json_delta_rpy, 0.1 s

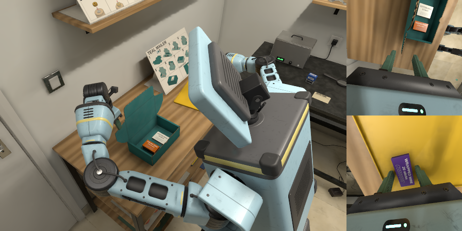R 495 -563 816, -1 0 -100, 97 23 -1, 56. L 593 147 1060, 0 -21 -98, -100 -1 0, 45. Base. Camera 1 549 1802, 40 -57 -72, -81 -58 1

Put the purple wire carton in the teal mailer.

{"right": {"grip": 0.48}}
